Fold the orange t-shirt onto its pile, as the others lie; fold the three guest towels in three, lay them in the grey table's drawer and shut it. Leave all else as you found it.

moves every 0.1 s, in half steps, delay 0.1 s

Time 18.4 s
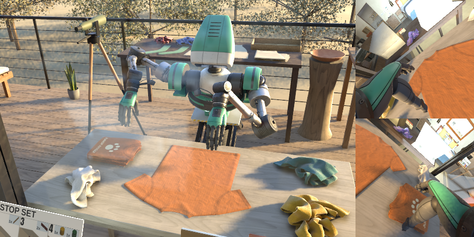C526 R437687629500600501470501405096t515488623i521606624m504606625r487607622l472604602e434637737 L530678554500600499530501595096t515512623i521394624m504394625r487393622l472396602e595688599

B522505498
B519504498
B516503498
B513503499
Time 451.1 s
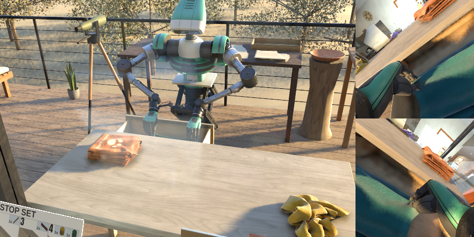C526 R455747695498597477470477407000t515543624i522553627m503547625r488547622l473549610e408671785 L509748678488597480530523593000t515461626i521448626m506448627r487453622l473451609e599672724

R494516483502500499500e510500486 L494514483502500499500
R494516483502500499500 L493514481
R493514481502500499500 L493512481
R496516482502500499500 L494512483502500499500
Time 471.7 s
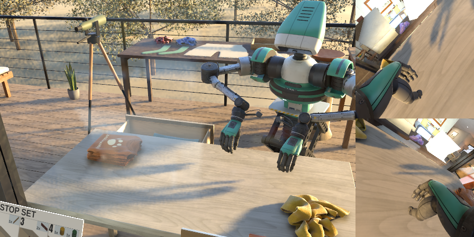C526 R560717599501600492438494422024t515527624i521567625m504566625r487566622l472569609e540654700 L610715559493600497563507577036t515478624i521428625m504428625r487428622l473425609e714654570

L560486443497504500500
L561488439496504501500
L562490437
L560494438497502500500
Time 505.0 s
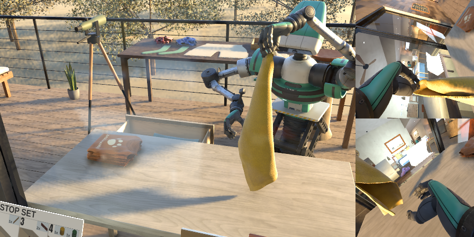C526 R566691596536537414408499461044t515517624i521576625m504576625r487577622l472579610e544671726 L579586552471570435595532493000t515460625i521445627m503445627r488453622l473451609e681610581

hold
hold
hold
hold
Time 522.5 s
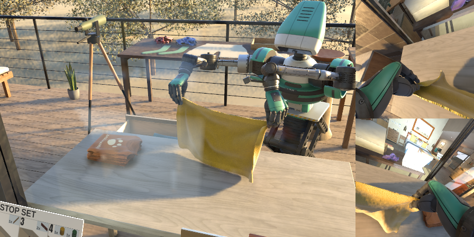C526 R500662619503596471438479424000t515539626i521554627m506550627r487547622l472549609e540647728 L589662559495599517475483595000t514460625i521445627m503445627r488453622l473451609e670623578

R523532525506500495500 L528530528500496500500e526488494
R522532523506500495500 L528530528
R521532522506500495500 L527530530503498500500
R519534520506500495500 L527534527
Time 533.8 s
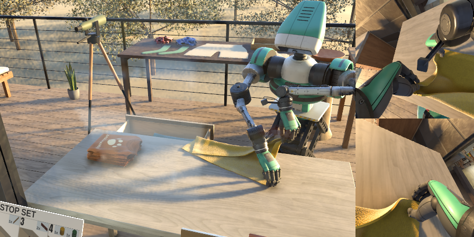C526 R594729554497600508553508416032t515523624i521570625m504570625r488571621l472573609e575667651 L614697587494598520469479593000t514460625i521445627m503445627r488453622l473451609e688633570

hold
Ri500501500
hold
Rt500502500i500498500m500497500r500498500l500497500
Rt500505500i500495500m500495500r500495500l500495500
R500502503t500505500m500495500l500495500
Rt500505500i500495500m500495500r500495500l500495500
R498502504t500505500i500495500m500495500r500495500l500495500
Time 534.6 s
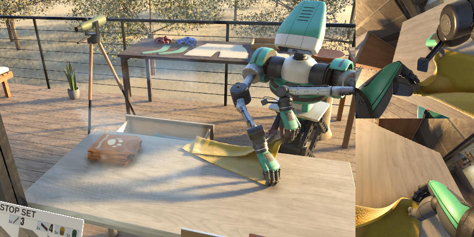C526 R594729554497600508553508416023t515527624i521566625m504565625r488567621l472568609e575668651 L614697587493598520469479593000t514460625i521445627m503445627r488453622l473451609e688633570

Rt500505500i500495500m500494500r500495500l500495500
R500504503501500502500t500505500i500494500m500494500r500495500l501495500
R500504503503500503500t500506500i500494500m500494500r500495500l501495500
R498506501505500503500t500506500i500494500m500494500r500495500l500495500
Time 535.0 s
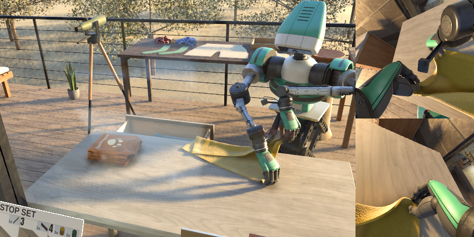C526 R594729554497600508553509416013t515531625i521560626m504558626r488560622l472561609e575667651 L614697587493598520469479593000t514460625i521445627m503445627r488453622l473451609e688633570

R498506501505500503500t500507500i500494500m500494500r500495500l500495500
R498506501507498505500t500508499i500493499m500493499r500495500l500495500
R498506501508500504500t500510499i500492499m500493499r500495500l500495500
R500506500508500504500t500504499i500493499m500493499r500495500l500495500
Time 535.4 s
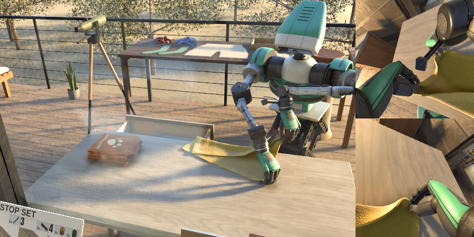C526 R594729554494599512553513416005t515534626i521555626m504554626r488555622l472556609e577666650 L614697587493598520469479593000t514460625i521445627m503445627r488453622l473451609e688633570

R498504501505500503500i500494499m500498499r500495500l500495500
R500506503t501521493i499491496m501494496r500495500
R498504501501500502500t503536485i498485493m501490495
R498504501t505547475i497479489m501488493
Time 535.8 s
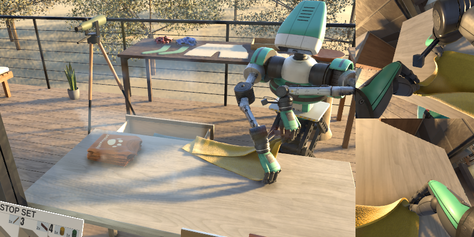C526 R594729554492599515553517417000t516535626i521549625m504550625r487548622l472549609e580665648 L614697587494598520469479593000t514460625i521445627m503445627r488453622l473451609e688633570

hold
Ri497480489m500492495
Rt505537478m498492496
hold
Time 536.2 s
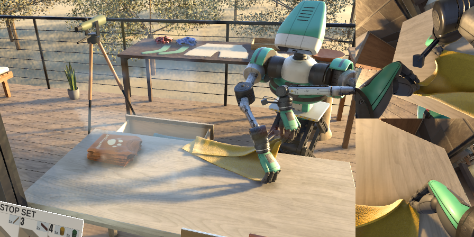C526 R593729554492598516553517417000t516545623i522550626m507546623r487547622l472549609e580665648 L614697587494598520469479593000t514460625i521445627m503445627r488453622l473451609e688633570

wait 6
R498500501 L502498499
R497494503500502497500 L502496499
R494488502 L500494497498500501500
R493482504499502498500 L502494499
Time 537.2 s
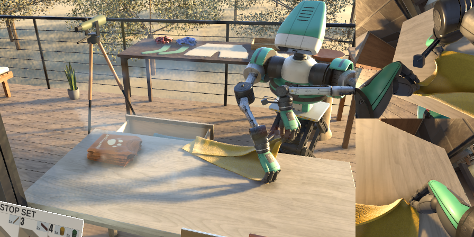C526 R593728555493598516553517417000t515545624i522550626m506546624r487547622l472549609e578665649 L615696586493598520469479593000t514460625i521445627m503445627r488453622l473451609e688633570

R493474504497504497500 L503492497497502500500
R489470506497504497500 L505492496496502501500
R487468506497504497500e473484512 L505490496496502501500
R485466507496504495500e472482513 L505488496496502501500
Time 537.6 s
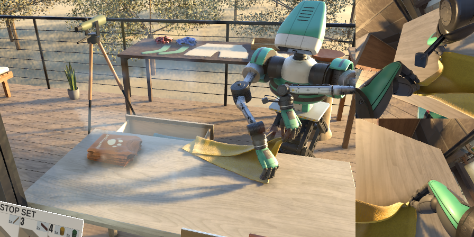C526 R591723556495599514551515415000t515545624i522550626m506546624r487547622l472549609e573663651 L615695586493598518470481593000t514460625i521445627m503445627r488453622l473451609e689632570

R484460508498506494500e470484517 L505488496496502501500
R482456512498506494500 L506488495496502501500
R479456512498508494500 L506486495496502501500
R476452512496512495500t502516493i498490496m498500499r500504500l500504500 L505484493494504502500
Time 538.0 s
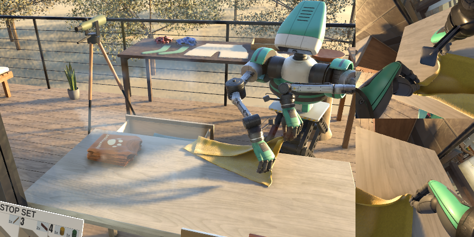C526 R587715557499599512548511413000t515545624i522550626m506546624r487547622l472549609e566660655 L616693584493599515472484595000t514460625i521445627m503445627r488453622l473451609e691631570

R476456515497514497500t501512495i498493497m498501500 L506486495493504501500
R476456515497514497500t500508497i499495498m498502501 L507486496493506501500
R477454516497512497500t500506497i499495498m499502501 L506484495493506501500
R476456517497512497500t500501499i500497499m499503502 L506486495494504502500
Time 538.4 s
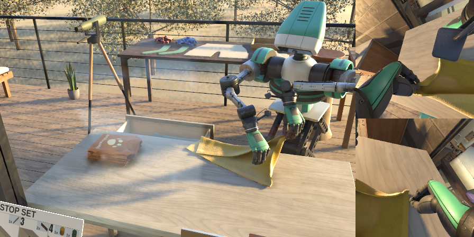C526 R582705560503599510539508408000t515546623i522552626m504548624r487551622l472553609e560657661 L618690583492599510475488596000t514460625i521445627m503445627r488453622l473451609e693630570

R474458519497514497500t499499499i500498499 L506486495494504502500
R472458520496514495500 L506484495493506501500
R474456522496514495500t500501499e473478533 L507484496493506501500
R474458522497514497500m500501500 L506486498494506502500
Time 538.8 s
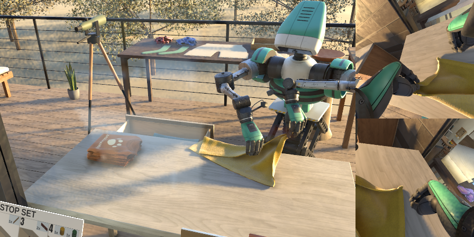C526 R577697563506600507531505405000t514543623i523552626m503550625r487551622l472553609e555655665 L619687582491599506479492597000t514460625i521445627m503445627r488453622l473451609e695629571

R474460522497512497500 L506488495494504502500
R475466520497510497500 L506488495493504501500
R477470519497510497500 L505488496494504499500
R480474516499510498500 L503490497496504501500
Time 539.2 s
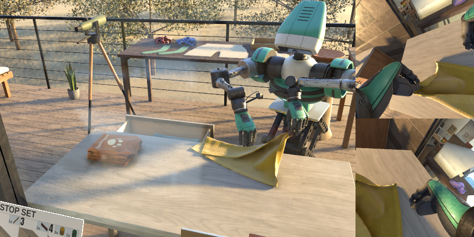C526 R571688568509600504521502402000t514543623i523552626m503550625r487551622l472553609e550651673 L620684581490600501483497598000t514460625i521445627m503445627r488453622l473451609e698627571

R483478514499508498500m500499500 L504492499
R487480513499506498500 L504494499497502500500
R490486510i499498500 L504494499497502500500
R492490506500502500500
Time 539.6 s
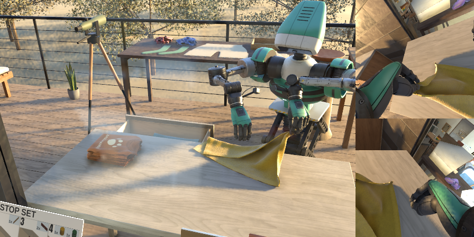C526 R568684571510599502516501401000t514543623i523552626m503550625r487551622l472553609e548650676 L621682580490600499484499599000t514460625i521445627m503445627r488453622l473451609e699627571

R495496504500502500500m501499499
hold
Rt500503499
hold
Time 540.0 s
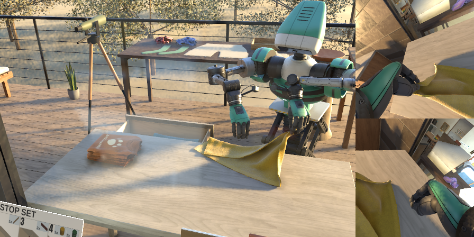C526 R567683572510599502515500401000t514543623i522552626m504550625r487551622l472553609e547649677 L621682580490599499485500599000t514460625i521445627m503445627r488453622l473451609e699627571

Ri500498499
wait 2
R504500499500498500500t500497501i500503501m500505501r500505501l499505501
R509502495500496500500t500483502i500516502m499517502r500512501l499516502
R515506490500494500500t500472501i501521500m500527500r500523501l500525500
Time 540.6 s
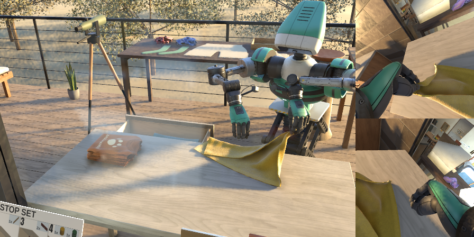C526 R567683572510599502516500401000t514542623i522554627m504552626r487553622l471556610e548649676 L621682580490599499485500599000t514460625i521445627m503445627r488453622l473451609e699627571

R520508486501492502500t500474500i499521500m500521500r500524500
R524512483500490503500i499516498m500514499r500516499l501510499
R529514479500488503500t500494500r500508499l501506499
R535518476500486503500i499503499
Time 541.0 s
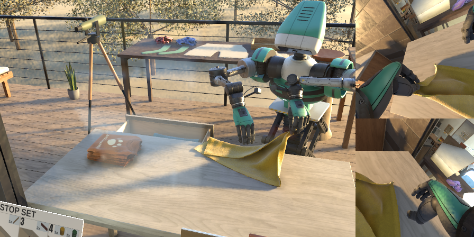C526 R571684569509600503521501402046t514515624i522576627m504577626r487577623l472578610e550650673 L621682580490599499485500599000t514460625i521445627m503445627r488453622l473451609e699627571

R539520476501484504500t501501501
R541524474501482504500t501501500
R542526473501482504500e529504463
R541528474501482504500e529504466
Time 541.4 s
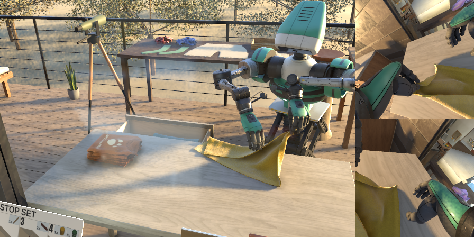C526 R579689564506600504532502405050t515514625i521579626m504579625r487580622l472582609e555652666 L621682580490599499485500599000t514460625i521445627m503445627r488453622l473451609e699627571

R541528477500482503500e530506467
R539528478500484503500
R539528478500486503500 L500498500
R539532481498488504500
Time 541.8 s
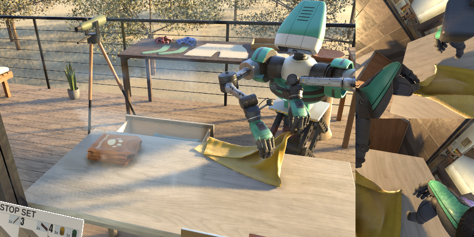C526 R587695558503600506544504410050t515514624i521579626m504579625r487580622l472582609e561653659 L621682580490599499485500599000t514460625i521445627m503445627r488453622l473451609e699627571

R536532481498488504500
R533532483498488504500
R530530486500490503500
R525526487500490503500
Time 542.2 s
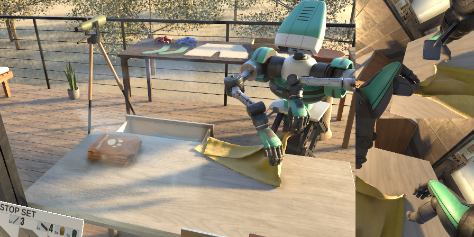C526 R595702554500600505552504415050t515514624i521579626m504579625r487580622l472582609e568656654 L621682580490599499485500599000t514460625i521445627m503445627r488453622l473451609e699627571

R522524489500492503500
R519520492498494501500
R518516493498494501500e511498491
R511512494498496501500e509492492
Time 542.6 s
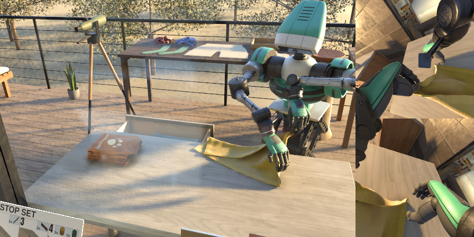C526 R600708552498600505557505418050t515514624i521579626m504579625r487580622l472582609e573658650 L621682580490599499485500599000t514460625i521445627m503445627r488453622l473451609e699627571

R507508496498496501500e506494492
R506504498
hold
hold
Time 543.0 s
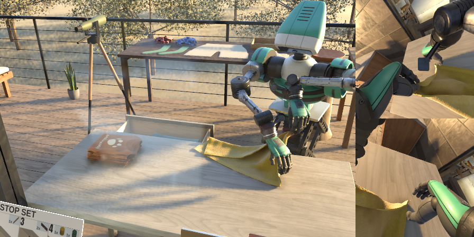C526 R602710551497600504560505420050t515514624i521579626m504579625r487580622l472582609e575657649 L621682580490599499485500599000t514460625i521445627m503445627r488453622l473451609e699627571

hold
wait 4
R500504500
R502508499
R502516496
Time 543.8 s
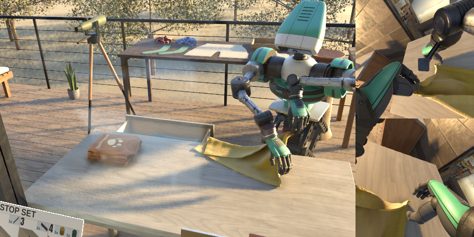C526 R602711551497600504560505420050t515514624i521579626m504579625r487580622l472582609e575657649 L621682580490599499485500599000t514460625i521445627m503445627r488453622l473451609e699627571

R503520495
R503526495
R503528495
R501530494
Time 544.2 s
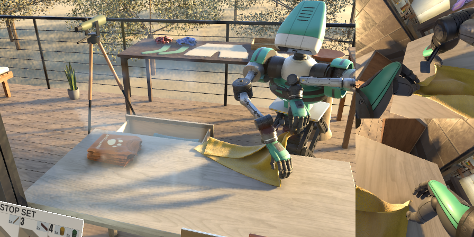C526 R602716549497600504560505420050t515514624i521579626m504579625r487580622l472582609e578660648 L621682580490599499485500599000t514460625i521445627m503445627r488453622l473451609e699627571

R502530496501500502500
R503530497
R503528497
R503524500
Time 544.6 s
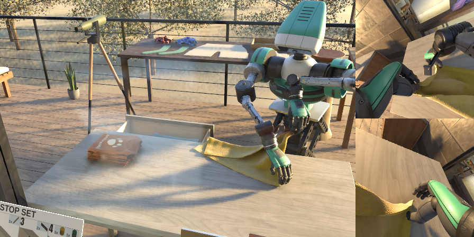C526 R603722549497600505560506420050t515514624i521579626m504579625r487580622l472582609e580662647 L621682580490599499485500599000t514460625i521445627m503445627r488453622l473451609e699627571

R502518499
R500514500
R501510502
hold
